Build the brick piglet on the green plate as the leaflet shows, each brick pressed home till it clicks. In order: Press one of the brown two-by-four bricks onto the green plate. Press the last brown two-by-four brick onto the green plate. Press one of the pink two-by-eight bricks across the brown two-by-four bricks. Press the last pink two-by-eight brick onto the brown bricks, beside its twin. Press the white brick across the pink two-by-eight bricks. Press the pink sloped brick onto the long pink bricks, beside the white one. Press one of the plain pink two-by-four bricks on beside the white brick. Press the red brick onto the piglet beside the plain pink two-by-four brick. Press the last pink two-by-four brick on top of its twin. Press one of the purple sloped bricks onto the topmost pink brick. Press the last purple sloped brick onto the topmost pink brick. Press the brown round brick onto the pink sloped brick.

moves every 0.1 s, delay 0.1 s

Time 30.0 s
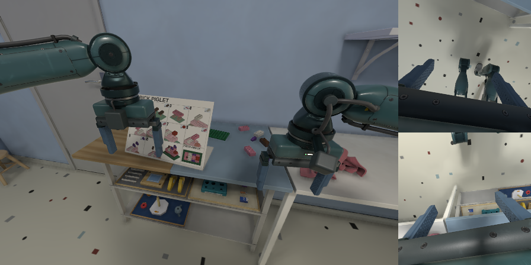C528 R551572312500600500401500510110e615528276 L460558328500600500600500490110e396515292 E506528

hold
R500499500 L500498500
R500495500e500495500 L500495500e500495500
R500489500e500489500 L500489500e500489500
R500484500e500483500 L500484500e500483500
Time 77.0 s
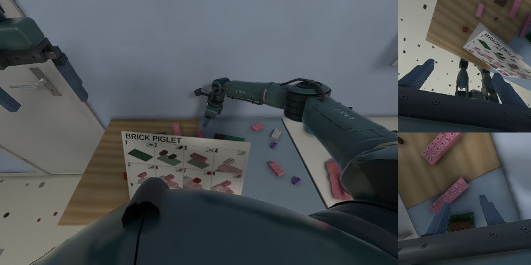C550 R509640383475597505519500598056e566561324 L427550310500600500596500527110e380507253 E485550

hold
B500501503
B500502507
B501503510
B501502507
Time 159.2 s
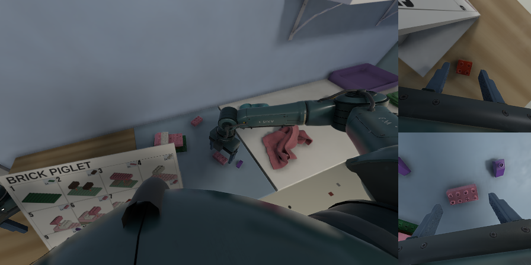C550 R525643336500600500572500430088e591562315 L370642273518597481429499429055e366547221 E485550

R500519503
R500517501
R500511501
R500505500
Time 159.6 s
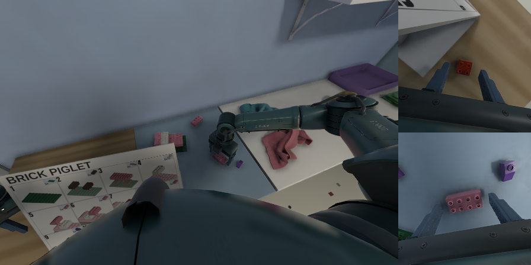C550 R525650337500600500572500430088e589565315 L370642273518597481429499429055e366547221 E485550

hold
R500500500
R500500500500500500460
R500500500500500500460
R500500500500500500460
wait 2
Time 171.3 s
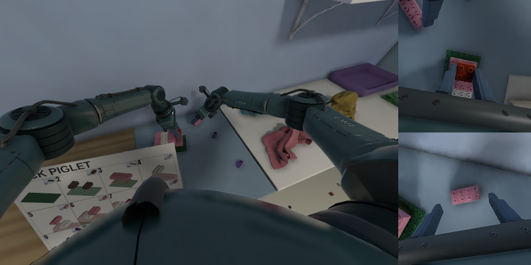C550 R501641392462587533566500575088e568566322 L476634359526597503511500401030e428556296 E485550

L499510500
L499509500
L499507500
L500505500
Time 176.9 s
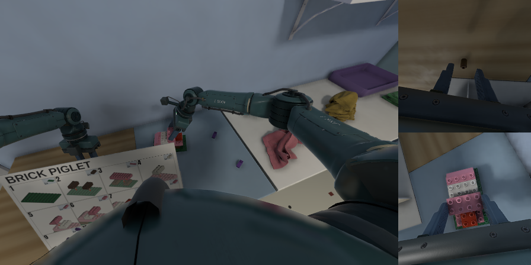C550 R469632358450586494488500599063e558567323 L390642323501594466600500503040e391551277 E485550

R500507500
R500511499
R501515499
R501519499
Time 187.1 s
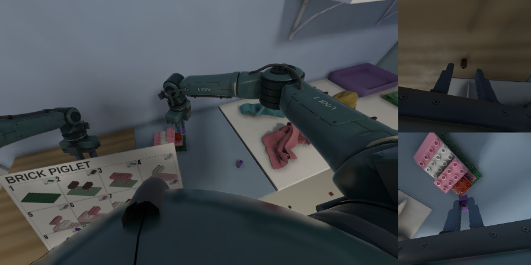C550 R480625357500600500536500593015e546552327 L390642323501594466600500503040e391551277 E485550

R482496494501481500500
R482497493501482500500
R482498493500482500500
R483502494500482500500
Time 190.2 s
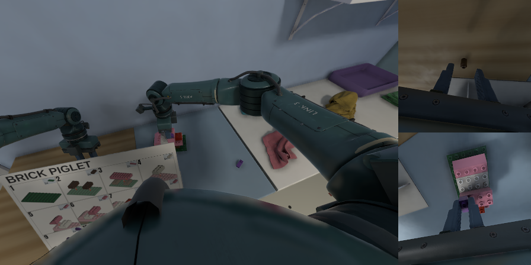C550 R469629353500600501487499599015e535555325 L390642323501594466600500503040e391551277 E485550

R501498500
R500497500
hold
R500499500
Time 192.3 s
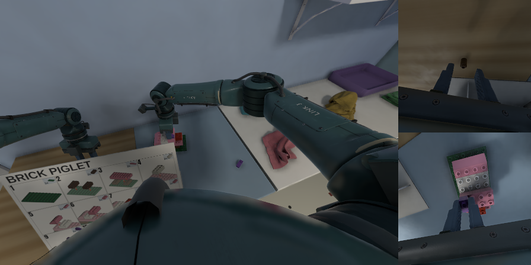C550 R469630353496600500489500599015e538556325 L390642323501594466600500502040e391551277 E485550

hold
hold
R500502500500500500510
hold
hold
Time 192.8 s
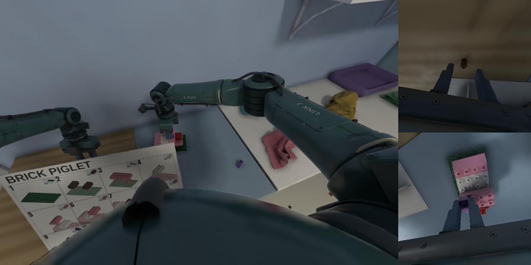C550 R469631353496600500489500599024e538556325 L390642323501594466600500503040e391551277 E485550

hold
R500496500
R500488500
R503482499500503500500
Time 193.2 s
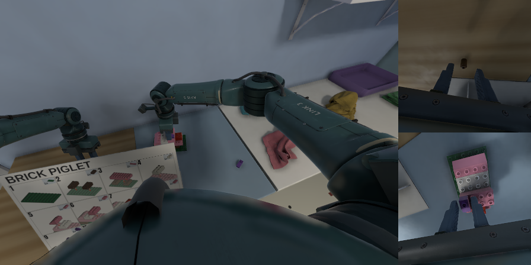C550 R469629353496600500489500599025e538555325 L390642323501594466600500503040e391551277 E485550

R507481498500510500500
R512485496499515500515
R518491495499517499500
R521496494499518499500
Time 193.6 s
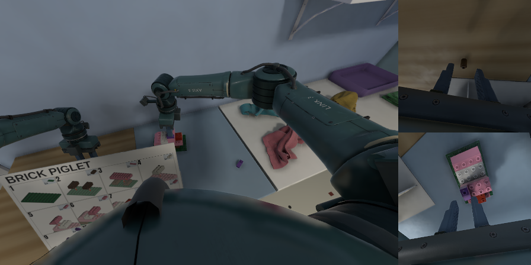C550 R474622351496600500508500600034e545551327 L390642323501594466600500503040e391551277 E485550

R522499493499519500500e524494503
R522501493499519500500
R523501493499519499500
R523503493499518499500
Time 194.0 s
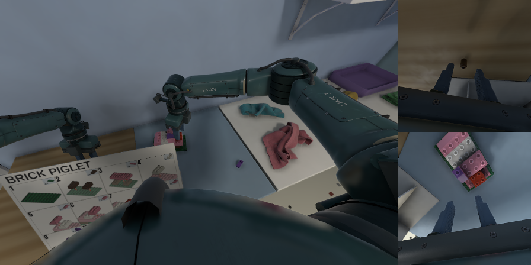C550 R484622348497600500536501593040e555549328 L390642323501594466600500503040e391551277 E485550

R522503493499518500500
R522504493499518500500
R522504494499518499500
R522504494499519499500
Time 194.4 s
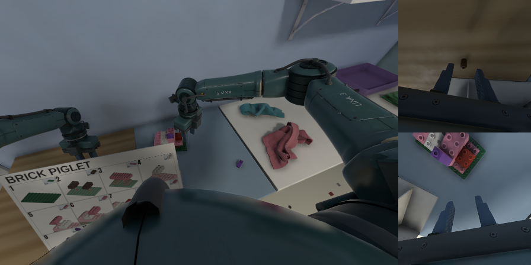C550 R493623345497600500559502580040e565550327 L390642323501594466600500503040e391551277 E485550

R521504493499519500500
R521505493500518500500
R522505493500518499500
R522505493499518499500
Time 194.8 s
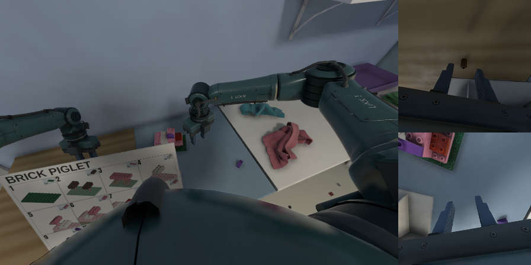C550 R502625342498600500579502561040e574550325 L390642323501594466600500503040e391551277 E485550

R522505493499518500500
R522505493499518500500
R522504493499518499500
R522504494500519499500
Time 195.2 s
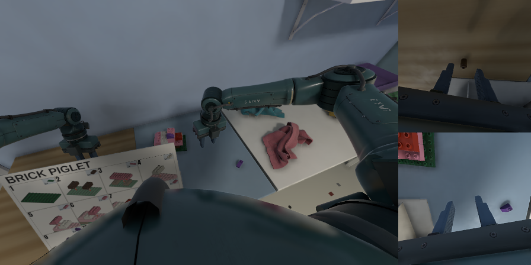C550 R512627339498600500593502537040e583551322 L390642323501594466600500503040e391551277 E485550

R522505494500519499500
R522505493499518500500
R522505493499518500500
R522505494500518500500
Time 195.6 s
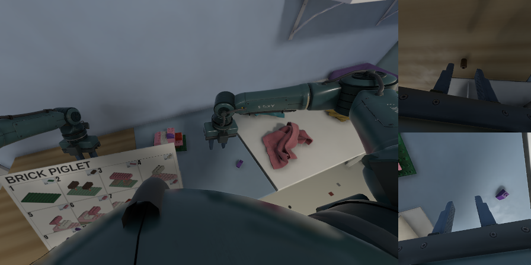C550 R521629336498600500599502510040e591552318 L390642323501594466600500503040e391551277 E485550

R522505493500518499500
R522505493500518499500e517497490
R522506494500519500500
R521506494500519500500
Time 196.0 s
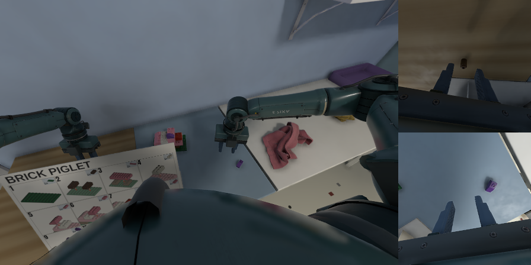C550 R531631333499600501598501482040e599551313 L390642323501594466600500503040e391551277 E485550

R521507494499518500500
R521508494499518499500
R521509494500518499500
R519511494500518500500
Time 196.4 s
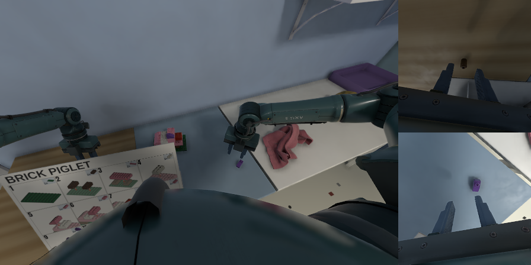C550 R540635331500600500590500456040e606552308 L390642323501594466600500503040e391551277 E485550

R516513494500517500500
R511513497500514499500
R505512499500510499500
R502509500500505500500
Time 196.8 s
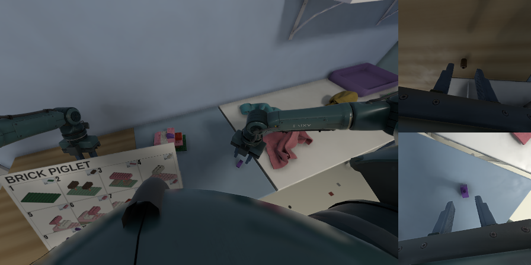C550 R545640329500600500578500438040e608554305 L390642323501594466600500503040e391551277 E485550

R500505499500502500500
hold
R500500500
hold
R501501501
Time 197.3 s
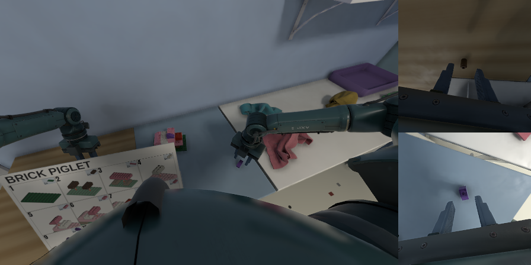C550 R545641329500600500577500437040e608554305 L390642323501594466600500503040e391551277 E485550

R501503502
R502508503
R502513503
R502516503
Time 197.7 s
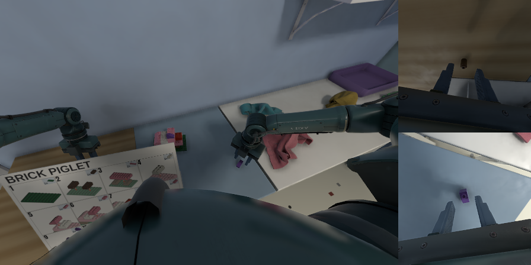C550 R546645330500600500577500437040e607555305 L390642323501594466600500503040e391551277 E485550

R501515502
R500512500e496502503
R500508500
R500504501
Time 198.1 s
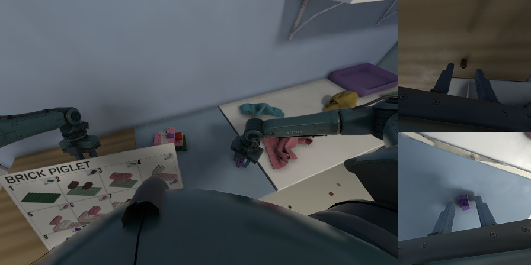C550 R546650331500600500577500437040e606557306 L390642323501594466600500503040e391551277 E485550

hold
R500501500
R500500500500500500461
hold
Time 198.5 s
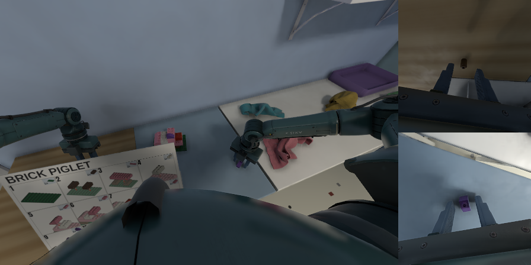C550 R546651331500600500577500437037e606557306 L390642323501594466600500503040e391551277 E485550

hold
hold
hold
hold
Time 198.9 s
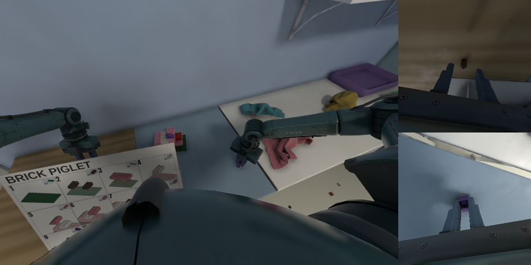C550 R546650331500600500577500437015e606557306 L390642323501594466600500503040e391551277 E485550

R500499500500499500500
R500494500500498500500
R499487500500496500500
R497480501500490500500
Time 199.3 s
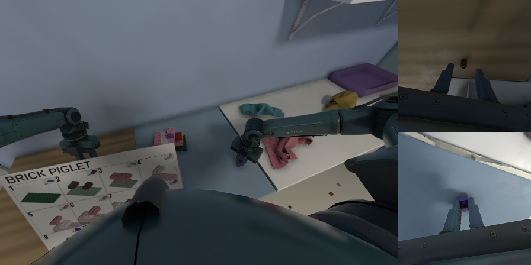C550 R546648331500600500579500439015e606556306 L390642323501594466600500503040e391551277 E485550

R495477502500484500500
R490477504500482500500
R486478506500481500500
R482480508500481500500
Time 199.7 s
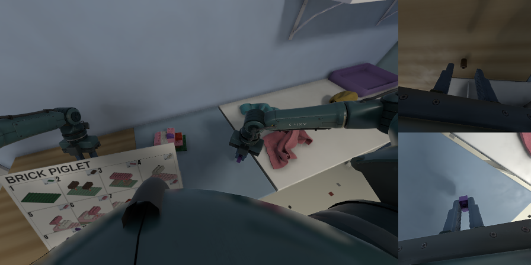C550 R542638332500600500592500461015e606553307 L390642323501594466600500503040e391551277 E485550

R480483509500481500500
R478486509500481500500
R477488509500481500500e481496515
R476490510500481500500e479494516
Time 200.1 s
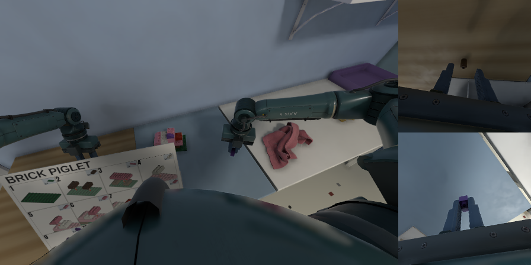C550 R533632336500600500599500489015e599551313 L390642323501594466600500503040e391551277 E485550

R475492511500480500500
R475494511500480500500
R475494511500481500500
R475495511500482500500
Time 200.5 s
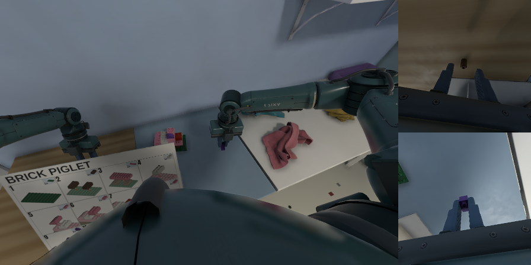C550 R522629341500600500598500518015e590550319 L390642323501594466600500503040e391551277 E485550

R474496511500481500500
R475496511501481500500
R475496510501481501500
R475496510500481501500
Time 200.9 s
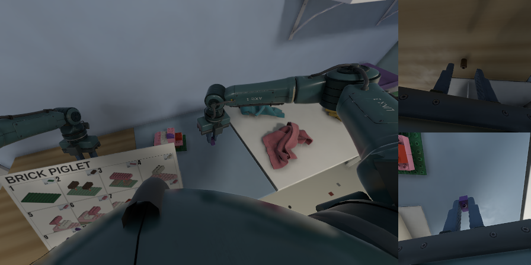C550 R511627345500600500589500545015e580550323 L390642323501594466600500503040e391551277 E485550

R474496511500481500500
R474496511500481500500
R475496511500481500500
R475496511501480500500
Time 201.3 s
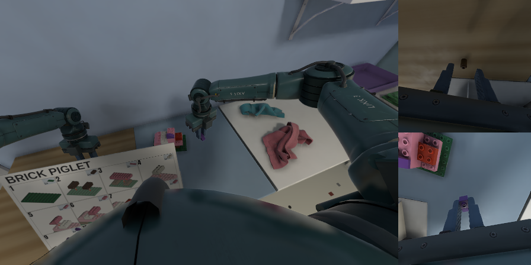C550 R500625350500600500573500569015e568550326 L390642323501594466600500503040e391551277 E485550

R474496511501481500500
R475496510500481500500
R475496511500481500500
R475496511500481500500
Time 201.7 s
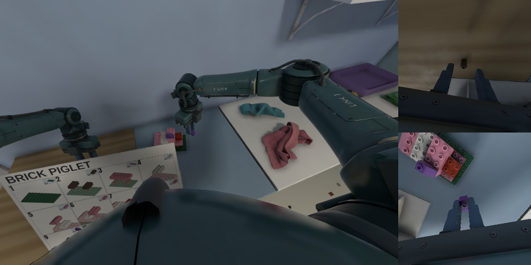C550 R489624355500600500550500587015e556550328 L390642323501594466600500503040e391551277 E485550

R474496511501481500500
R474497511501480500500
R475498511500480500500
R475500510500481500500
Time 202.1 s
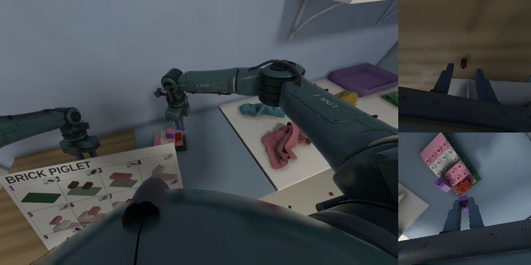C550 R478622360500600500523500597015e543551327 L390642323501594466600500503040e391551277 E485550

R475502510501481501500
R476505510501481501500
R479508509500483500500
R487510506500487500500
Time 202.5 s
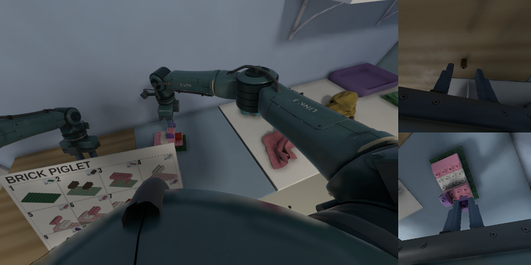C550 R468624364500600500496500600015e529553323 L390642323501594466600500503040e391551277 E485550

R495511503501491500500
R500508501
R500503500500499500500
hold
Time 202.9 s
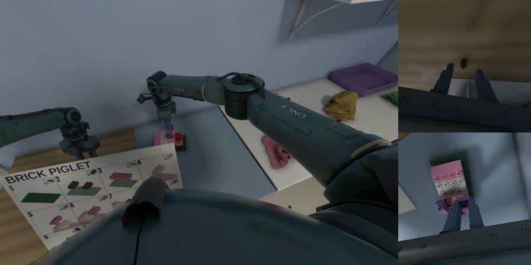C550 R467627365500600500488500599015e526555321 L390642323501594466600500503040e391551277 E485550

hold
hold
R500501500
R500503500
R501504500
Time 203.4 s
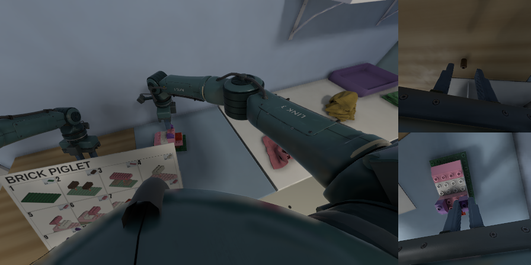C550 R467628365500600500488500599015e525555321 L390642323501594466600500503040e391551277 E485550

R502504500
R503504500
R503504500
R501506500
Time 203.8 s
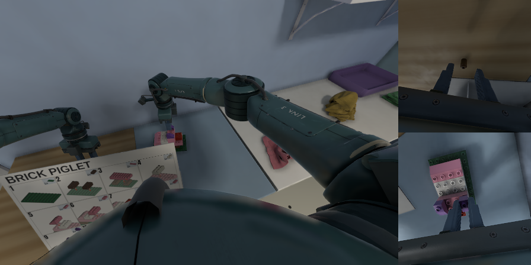C550 R468629365500600500488500599015e526556321 L390642323501594466600500503040e391551277 E485550

R501510500
R500512500
R500514500
R500515500
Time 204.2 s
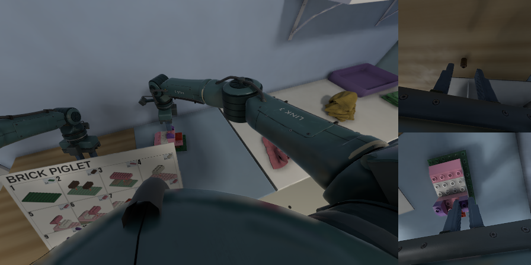C550 R467630366500600500488500599015e524556321 L390642323501594466600500503040e391551278 E485550

R501514500
R501509500
R501505500
R501504500
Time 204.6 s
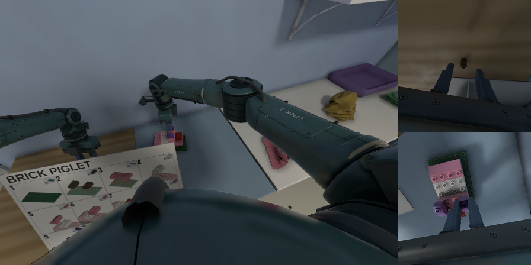C550 R468630365500600500488500599015e525556321 L390642323501594466600500502040e391551278 E485550

hold
hold
hold
R500503500500500500510 L500501497
R500502500 L500504494
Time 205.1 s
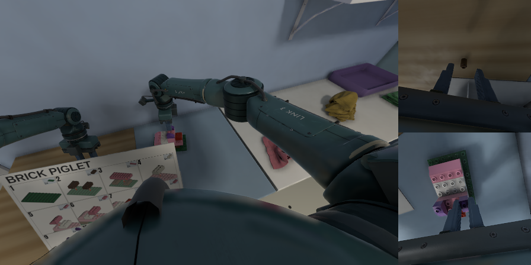C550 R468630365500600500488500599015e526556321 L390642323501594466600500503040e391551277 E485550

R500496500 L499509491
R502485500 L499514489
R511475498 L500516492
R523471495 L500515497
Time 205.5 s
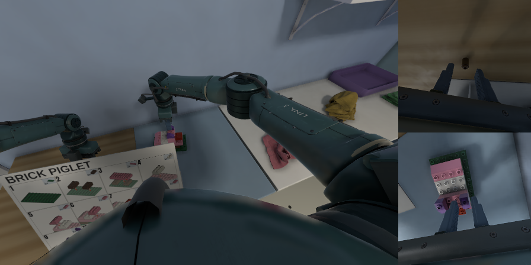C550 R470625364500600501488499599025e530553323 L390647319501594466600500502040e390553275 E485550

R535472493 L500512500
R542477492499500500536 L500508501500500500460
R547482491
R548485490 L501500500
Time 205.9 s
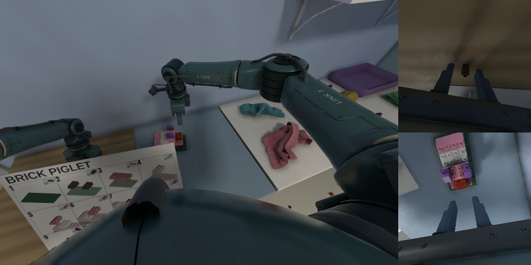C550 R486615361499600501488499599039e553546328 L390651319501594466600500502031e391556276 E485550

R549486490 L501493500501502500500
R549487490 L501487501501505499500
R549488490e547488491 L506483504502510499500e495483498
R549488490 L512482507504514498500e496482501
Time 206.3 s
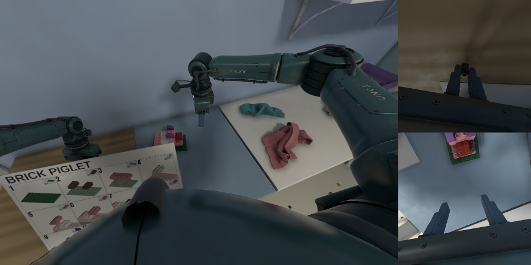C550 R507609356499600501488499599061e575541326 L391646319499595467600499495014e389552275 E485550

R547488491 L516484509504517498500
R542489492 L519486511504519498500
R532492494 L522488512504519498500
R521495496 L523490513503519498500
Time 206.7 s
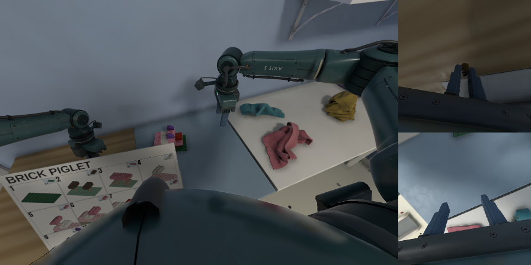C550 R525604353499600500488500599061e591539319 L399640324494596474595497468014e389546276 E485550

R510497498 L523492513503519498500
L523492513503519499500
L523492513503519499500e510492510
L524493514503519500500
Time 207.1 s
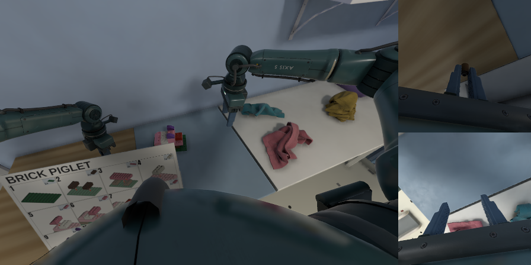C550 R528603352500600500488500599061e594538318 L409636330490598480582497442014e393544280 E485550

L523494513503519500500
L523494513503519500500
L523494513502519500500
L524494513502519501500
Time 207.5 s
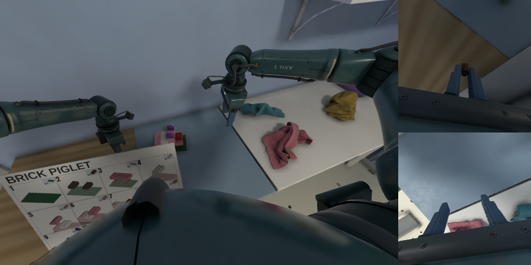C550 R527603352500600500488500599061e593538318 L419633336485598488562500421014e398542284 E485550

L523494513501519502500
L523494513501519502500e518495512
L523493513501519502500e518493511
L524493513501519502500
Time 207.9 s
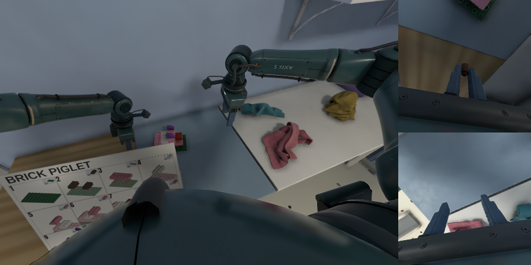C550 R527603352500600500488500599061e593538318 L429630342479598494537502407014e405540289 E485550

L524494513501519502500
L523495514501519503500
L523495514500519503500
L524496513500518504500
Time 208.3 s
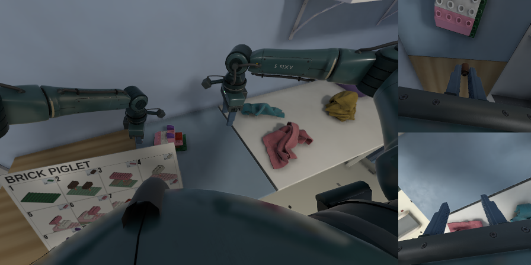C550 R527603352500600500488500599061e593538318 L439628347475597501509503400014e414540293 E485550

L524497513500518504500
L524499513500519504500e526499509
L523502513499518504500e527503508
L520506512499517504500e524507506
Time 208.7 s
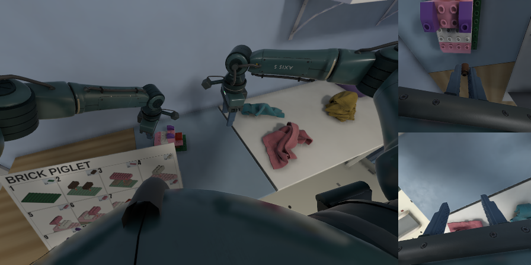C550 R527604352500600500488500599061e593539318 L450628353470595508481502402014e425541297 E485550

L512510507499513503500
R500500500 L504510503500508502500
L501507501500504501500
hold
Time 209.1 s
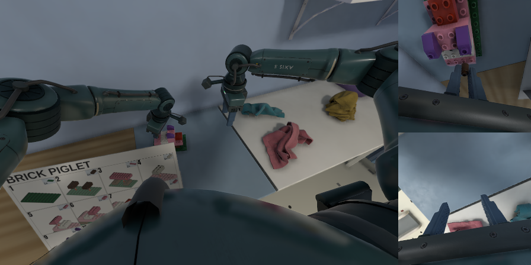C550 R528603352500600500488500599061e594538318 L453631355468594511468500405014e429544298 E485550

L500501500
hold
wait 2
L500501502
L501503504
